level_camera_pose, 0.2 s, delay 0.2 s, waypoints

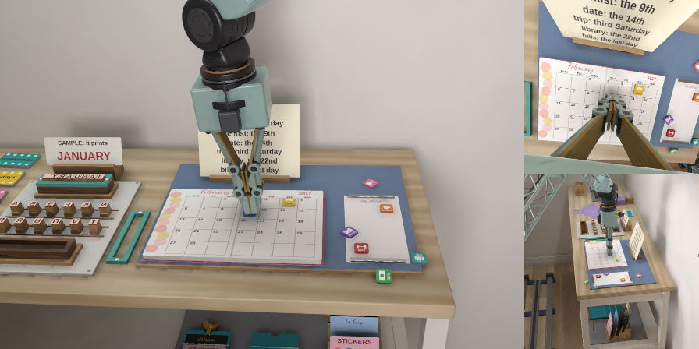R -51 572 857, 8 100 -1, 99 -8 -10, 0. Base. Camera 622, -3 52 86, 100 5 0
R487643464508600499599492490000 B500500500

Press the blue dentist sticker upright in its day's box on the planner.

R488645464511599499599489490000
